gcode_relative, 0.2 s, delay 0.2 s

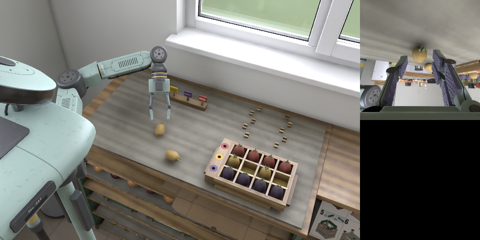R 636 -113 67, -61 -33 -71, 48 -88 0, 50. Base. Camera -210 -618 1014, 64 31 -70, 44 -90 0

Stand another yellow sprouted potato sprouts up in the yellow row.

G91 G1 X-1.0 Y-0.6 Z-2.8
